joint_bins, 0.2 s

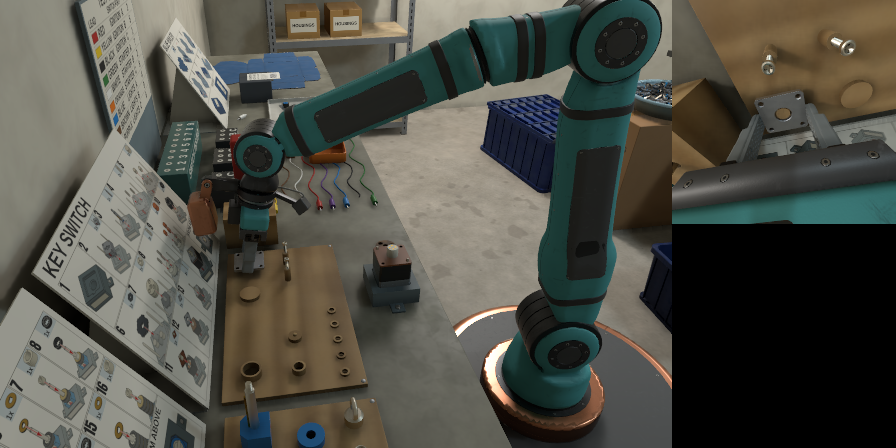R joints 25 1 113 3 54 -11, 631 -261 23, 20 -5 -98, 27 96 0, 55. Camera 791 529 596, -34 -77 -54, -91 41 -1

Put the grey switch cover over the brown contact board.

128 123 122 128 139 129 104
